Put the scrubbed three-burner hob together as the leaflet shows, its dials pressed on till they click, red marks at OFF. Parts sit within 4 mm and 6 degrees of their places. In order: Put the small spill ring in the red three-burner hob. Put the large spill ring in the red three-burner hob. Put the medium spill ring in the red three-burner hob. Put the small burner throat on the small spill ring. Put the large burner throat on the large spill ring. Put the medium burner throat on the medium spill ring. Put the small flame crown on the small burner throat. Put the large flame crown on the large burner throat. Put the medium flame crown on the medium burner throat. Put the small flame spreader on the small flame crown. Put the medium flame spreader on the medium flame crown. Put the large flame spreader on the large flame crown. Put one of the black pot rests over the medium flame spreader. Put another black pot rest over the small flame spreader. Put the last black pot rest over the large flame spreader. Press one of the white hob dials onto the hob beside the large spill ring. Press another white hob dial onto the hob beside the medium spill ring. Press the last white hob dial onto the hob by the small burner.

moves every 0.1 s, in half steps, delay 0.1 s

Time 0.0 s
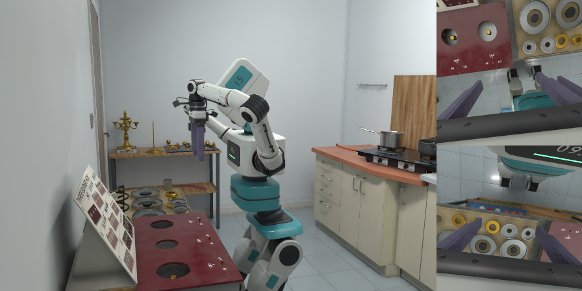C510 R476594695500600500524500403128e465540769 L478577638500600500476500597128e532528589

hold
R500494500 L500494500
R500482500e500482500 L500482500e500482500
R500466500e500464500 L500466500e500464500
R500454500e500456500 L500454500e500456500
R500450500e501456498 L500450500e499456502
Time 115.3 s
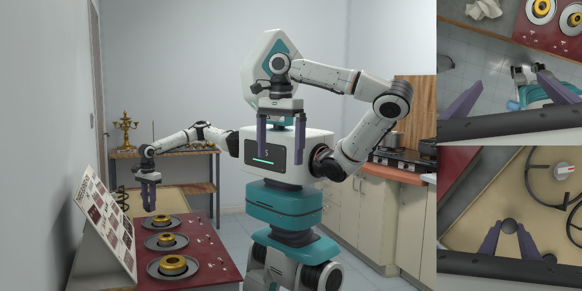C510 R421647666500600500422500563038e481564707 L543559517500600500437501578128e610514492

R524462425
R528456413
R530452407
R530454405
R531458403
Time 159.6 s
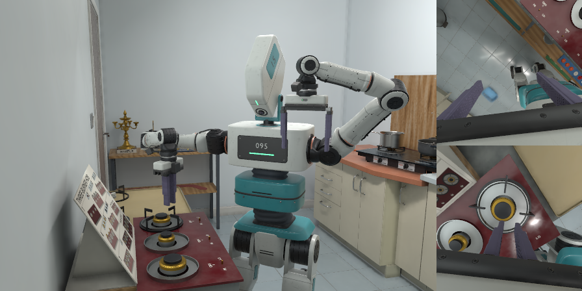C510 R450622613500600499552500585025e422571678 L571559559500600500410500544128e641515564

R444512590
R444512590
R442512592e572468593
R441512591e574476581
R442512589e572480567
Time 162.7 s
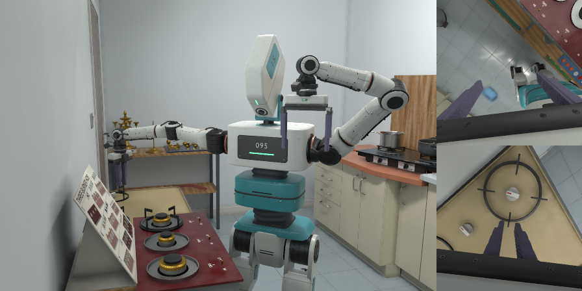C510 R373639735500600500552500585025e445565718 L571559559500600500410501544128e642514564

hold
hold
R498500499
hold
R500504500
R501520498
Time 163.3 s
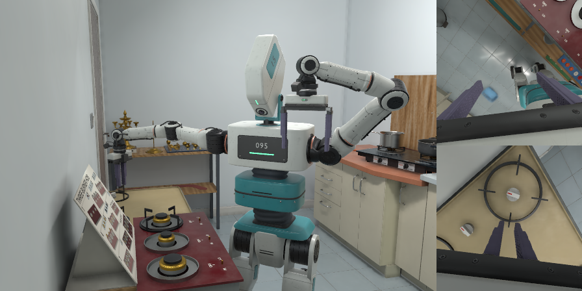C510 R372639734500600500552500585025e445565717 L571559559500600500410501544128e642514564

R501538498
R501548498
R500550500
R500542500
R500528500
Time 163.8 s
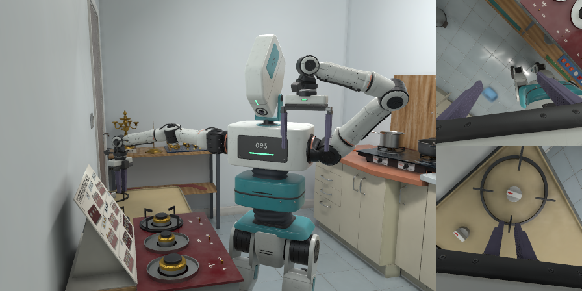C510 R372649734500600500552500585025e444569717 L571559559500600500410500544128e642514564

R500514500
hold
hold
R502500501500500500475
hold
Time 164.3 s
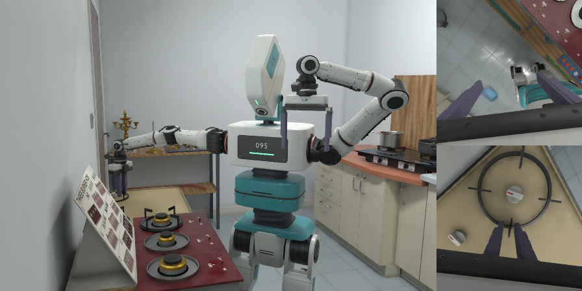C510 R373653734500600500552500585025e444570716 L571559559500600500410501544128e642514564

R500500500
hold
R500496500
R500478500
R500460500
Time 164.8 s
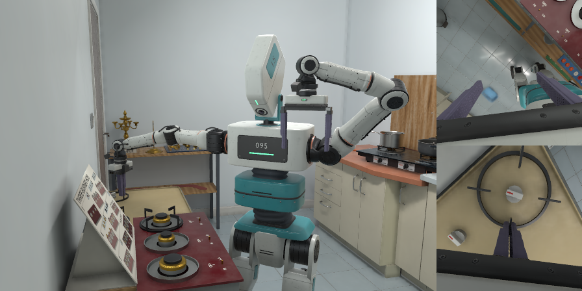C510 R373652734500600500552500585004e444570716 L571559559501600500410501544128e642514564

R500450500
R500450500e507488508
R500470500e506492505
Re503496502
R499498502502500501500
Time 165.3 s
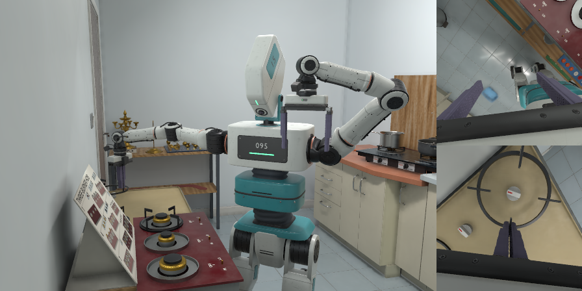C510 R373642734501600499552500585004e445566718 L571559559501600500410501544128e641515564

hold
R502498497
R514492478502494501500
R528486456500486503500
R545478434499480502500
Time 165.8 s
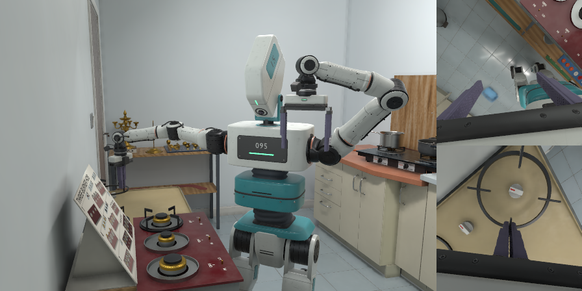C510 R376641729500600501548500588004e450564722 L570558559501600500410501544128e641515564

R556474417500476500500e555482537
R560474408500472500500
R560474408498472499500
R562474409498474499500
R562474409498474499500e526492512
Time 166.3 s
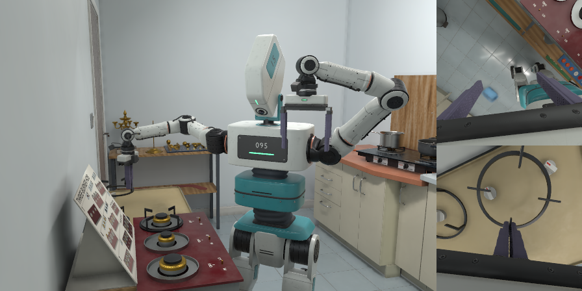C510 R390635708499600501527499596004e461559728 L571559559501600500410501544128e642514564

R562474409498472499500
R559474409498472499500
R561474411498472499500
R560474408498472499500e496504499
R560474408498474499500
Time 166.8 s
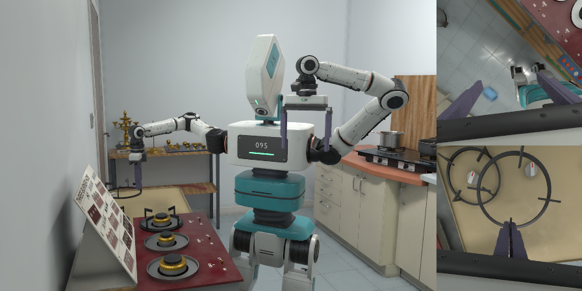C510 R409627681500600501499499600004e465556730 L571559559501600500410501544128e642514564

R559474407497474500500
R559474409497472500500
R560474408498472499500
R559476407498474499500e446512469
R559478407498472499500e436518459
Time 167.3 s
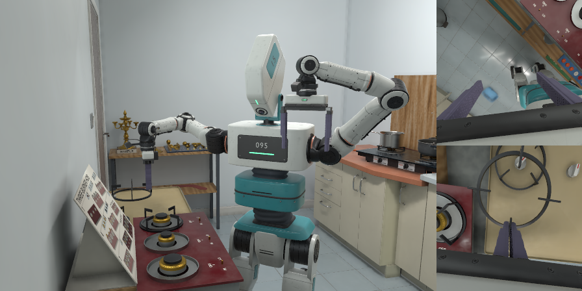C510 R425621656500600501474499596004e455556724 L571559559501600500410501544128e642514564

R559480407498472499500e429516448
R559484407500472500500e421516435
R557488405499472502500e418524417
R557492405498472499500e419532405
R558494408498474499500e424538392
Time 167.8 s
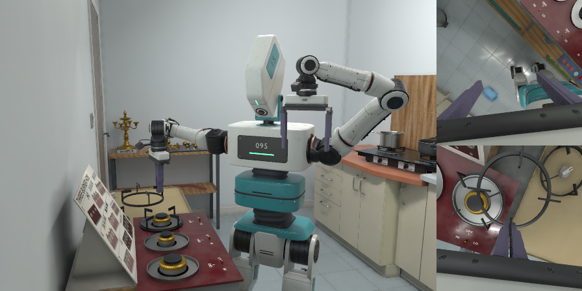C510 R440617633499600501451499587004e438561709 L571559559501600500410501544128e642515564

R559496409497474500500
R558500408497472500500
R554504406498472499500
R548506401498474499500
R539506396497472500500e492516373
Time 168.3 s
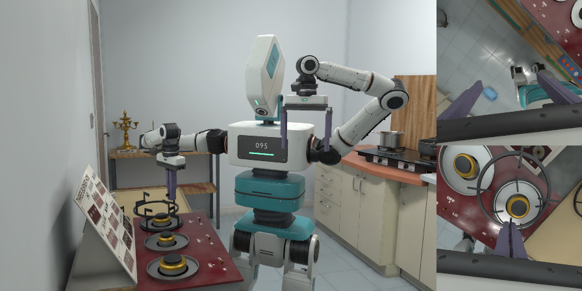C510 R456618605500600501429499570004e421574666 L571559559501600500410501544128e642514564

R533510394497472500500e501490390
R529514396497474500500e509486399
R521518413496480502500e512498421
R514518435496484502500
R507510465
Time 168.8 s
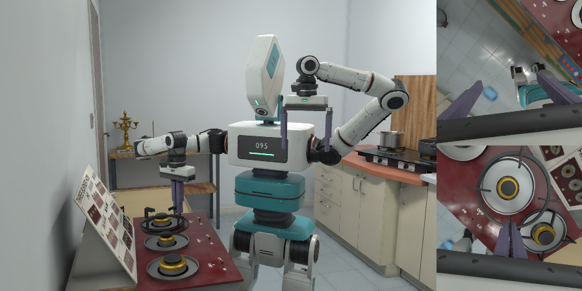C510 R463622582500600501416499554004e422573643 L571559559501600500410501544128e642515564

hold
hold
hold
hold
hold
hold
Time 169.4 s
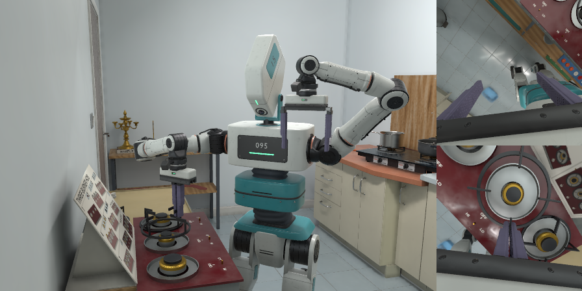C510 R464623579500600501415500552004e423574639 L571559559500600500410501544128e642514564

hold
R500496500
hold
R500498500497500500500
hold
R500512500
R502534501
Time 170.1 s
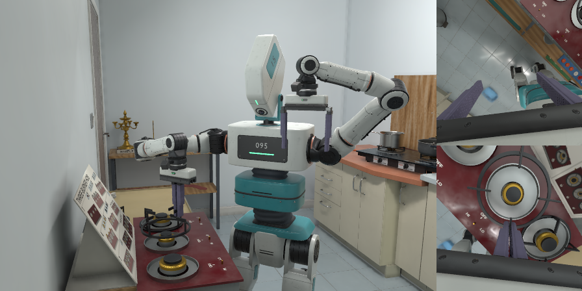C510 R464624579500600500415500552004e423574640 L571559559500600500410501544128e642514564

R502550501
R500552500
R500542500
R500530500
R500516500
